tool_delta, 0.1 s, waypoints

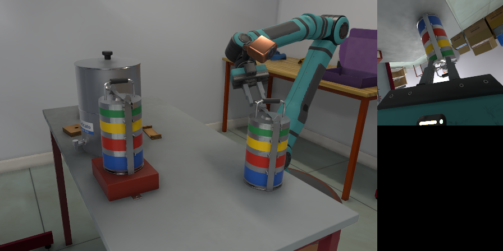R 212 274 973, 16 60 -78, 98 -16 8, 29. Camera 481, 1 34 94, 100 -2 0

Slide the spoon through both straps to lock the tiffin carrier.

R493500509500500500490
